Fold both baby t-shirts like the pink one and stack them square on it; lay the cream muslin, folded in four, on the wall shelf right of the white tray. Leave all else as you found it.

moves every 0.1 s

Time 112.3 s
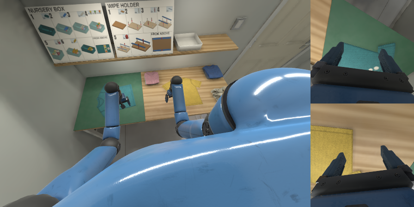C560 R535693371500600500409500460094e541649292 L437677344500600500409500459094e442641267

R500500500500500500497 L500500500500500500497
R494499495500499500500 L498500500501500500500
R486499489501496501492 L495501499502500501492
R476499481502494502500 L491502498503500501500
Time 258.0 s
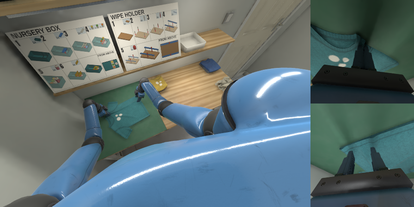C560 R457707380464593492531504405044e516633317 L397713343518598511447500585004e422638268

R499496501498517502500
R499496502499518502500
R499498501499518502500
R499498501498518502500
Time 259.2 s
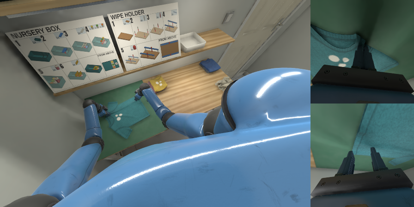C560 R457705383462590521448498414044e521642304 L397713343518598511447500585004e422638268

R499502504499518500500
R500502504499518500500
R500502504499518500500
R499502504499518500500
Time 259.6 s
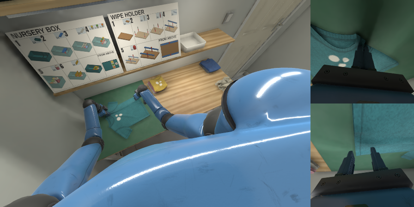C560 R457706384469590530427497432044e520643302 L397713343518598511447500585004e422638268

R499503504499517500500
R499506503499513500500
R499510503499508500500
R498511503500504500500
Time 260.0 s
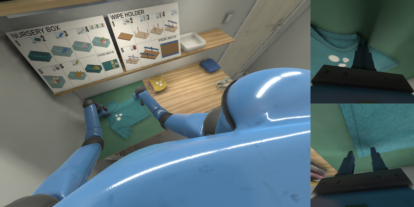C560 R456709386474591533416496446044e518642302 L397713343518598511447500585004e422638268

R499510501
R499506501
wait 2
R500500500
hold
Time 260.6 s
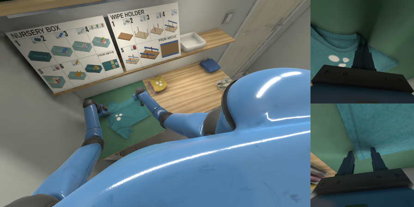C560 R456711386474591534416496446044e517641303 L397713343518598511447500585004e422638268

R500501500
R500502500
hold
R499501501
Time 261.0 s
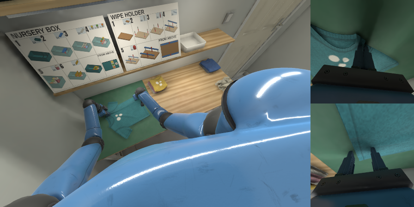C560 R456712386474591534416496446044e517641303 L397713343518598511447500585004e422638268

R499501501
R500502500
R500502500
hold
hold
R500502500
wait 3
R500502500500500500494
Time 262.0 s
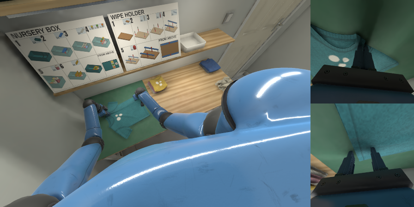C560 R456712386474590534416496446044e517641303 L397713343518598511447500585004e422638268

hold
hold
hold
hold
hold
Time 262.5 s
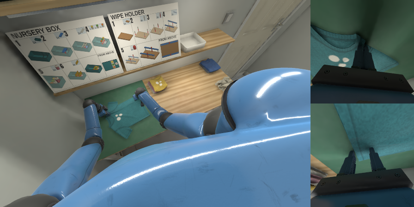C560 R456712386474590534416496446038e517641303 L397713344518598511447500585004e422638268

R500502501500500499493
R499502500
R498502499500500499495
R498502499
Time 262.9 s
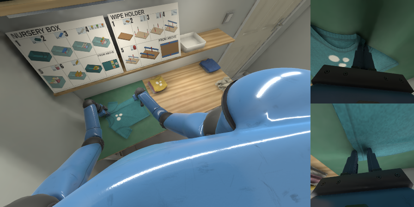C560 R456712386474590534416496446027e517641303 L397713344518598511447500585004e422638268

R498502499500500500496
R497502499
R497502499499500500494
R497502498
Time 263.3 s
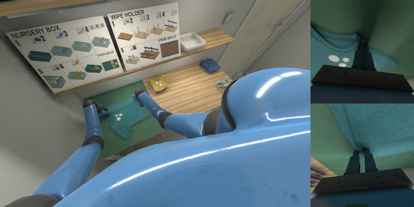C560 R455712385474590534416496446016e517641303 L397713344518598511447500585004e422638268

R498502499500500499496
R497502499
R498502499500500500496
R497502498
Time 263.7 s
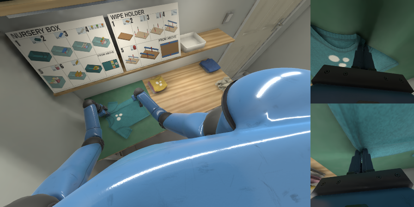C560 R454712385474591534416496446008e516641303 L397713343518598511447500585004e422638268

R497503499500500500497
R497502499
R498502499
R497502499
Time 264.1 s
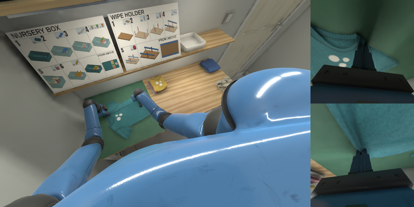C560 R453712384474590534416496446004e516641303 L397713344518598511447500585004e422638268

R497502498
R498502499
hold
hold
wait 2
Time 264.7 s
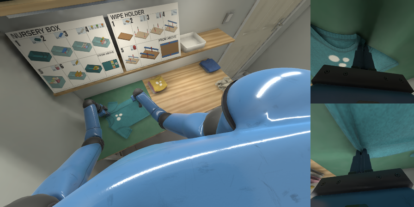C560 R452712384474590534416496446004e516641303 L397713343518598511447500585004e422638268

R500497499501501500500 L500499500503500502500
R500492498502502500500 L500494499507501503500
R501485498504502500500 L500487499510501504500
R502479497505502500500 L500481498512501505500
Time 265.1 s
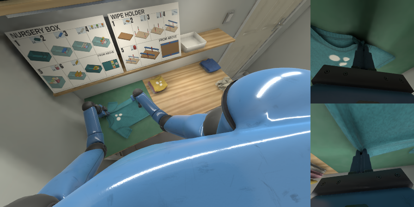C560 R453707382475589538415499448004e518643299 L397709343513597522448488585004e425642261

R504476496505502501500 L501477498512501505500
R504475496504502502500 L502475499511502505500
R504474496504502502500 L501475500510502504500
R504473496504502502500 L501475500509501504500
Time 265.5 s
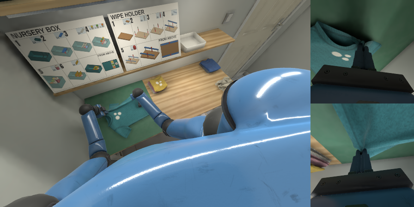C560 R454696381474585545413500451004e521646294 L397698343507593537452471583004e430647251

R503473496504501503500 L501475500509501504500
R503473496505501503500 L501474500510502504500
R504473495505502502500 L501474500510502503500
R504472496505502502500 L501475500509501503500
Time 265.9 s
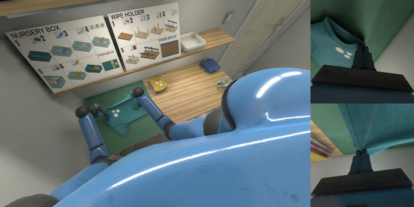C560 R456683379472581552412500453004e524648289 L398686343503586550456456578004e433649245

R504473496505501502500 L500475500508501503500
R503474497505501503500 L501475500508502503500
R503474497505502503500 L501475500509502503500
R503473496505502502500 L501475500509501503500
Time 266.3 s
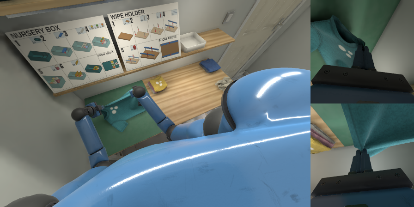C560 R458671377470575558411500455004e527649286 L398675342501579561460445573004e435650240

R503473496505501502500 L501474500509501503500
R504473497505501503500 L502475500509502503500
R503473497505502503500 L501475500509502503500
R503473497505502502500 L501475500508501503500
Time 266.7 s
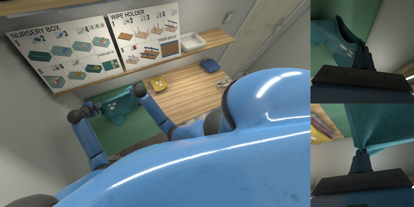C560 R459659375468569565410500456004e528650284 L399664343499571571464434566004e437651237

R503473497505501502500 L501475500507501503500
R502473497505501503500 L500475501507501502500
R502473497505501503500 L500475501508501502500
R503473497505501502500 L501474500508501502500
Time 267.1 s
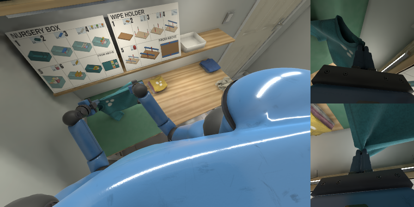C560 R460647374467563570409499458004e528650283 L399652343498562578468425558004e437651236

R503473497506502502500 L501474500507501502500
R502474497506502502500 L501476501507501502500
R502479497504501502500 L500481501506501502500
R501486499 L500487500504501501500
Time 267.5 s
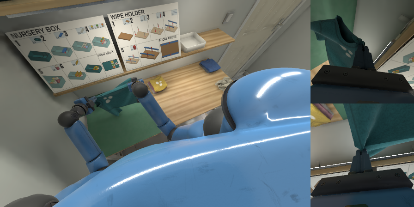C560 R461637373466557575409499460004e528650283 L399643343497555584470420551004e437651235

R500493500501500501500 L500493500
L500498500501500501500
hold
hold
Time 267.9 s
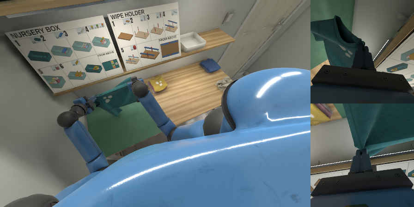C560 R461636373466556575409499459004e528650283 L399642343497553585471419550004e438651235

hold
hold
hold
hold
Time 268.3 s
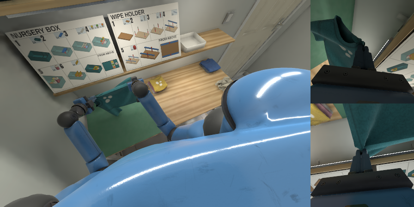C560 R461636373466556575409499459004e528650283 L399642343497553584471419551004e438651235

hold
hold
L500499500
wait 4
R501502500504500501500 L499500501504500501500
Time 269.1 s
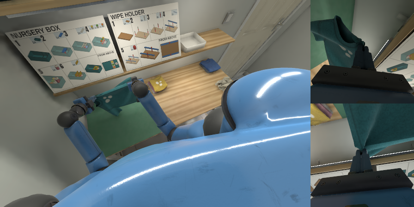C560 R461636373466556575409499459004e528650283 L399642343497553584471419551004e437651235

R500504501507500502500 L499500503508500502500
R500507503510501504500 L498501506511500503500
R499508506513501506500 L496501510514500504500
R497510509514500506500 L494502514515500504500
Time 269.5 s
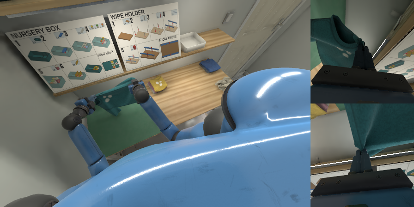C560 R461639374464545582408500460004e533651277 L398642345496542591474412540004e440652231

R495510512514500506500 L492502517515500504500
R493510517514500505500 L490503519514500504500
R493508517511500504500 L491504518512499504500
R499505503502500501500 L498506502503499501500
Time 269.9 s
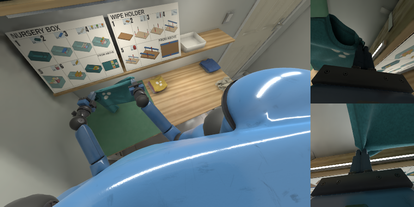C560 R458643381461523589408501460004e536652275 L394644354494519598481404518004e440652231

R506501487494500497500 L507507484493500498500
R510499478490500496500 L511507475489500497500
R511500476489500496500 L512506474489500497500
R510501477490500495500 L511507476489500497500
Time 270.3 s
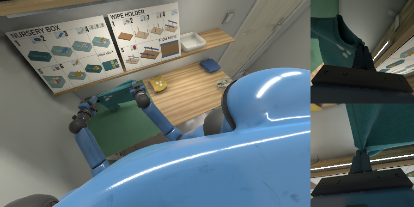C560 R461644375462534586408500460004e538652272 L397647347494530595478407528004e443652226

R508504480490500495500 L509509478490500497500
R508509482490500496500 L509512480490500497500
R508512482491500496500 L509515481490500497500
R508513482492500496500 L509516481491500497500
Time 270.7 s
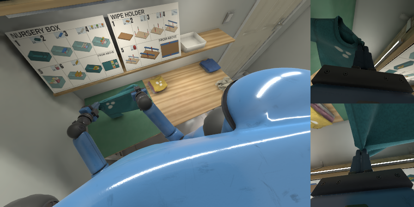C560 R465647364465550579409500460004e540652270 L402652336496547588473414544004e446652221

R508515482492500496500 L508516481492500498500
R509516482493500497500 L508516482493500498500
R508516483494500498500 L508517482494500498500
R508518483494500497500 L508518483494500498500
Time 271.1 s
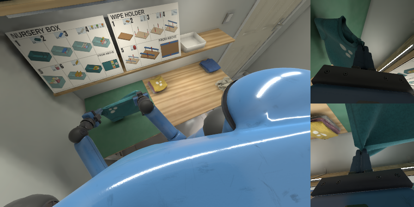C560 R469654357468560573409500459004e544652267 L406660328498556583470421553004e450652216

R508519483495500497500 L507517483494500498500
R508519483495500498500 L507517483493500498500
R508518483494501498500 L508518483493500499500
R508518483494501497500 L508518483494500499500
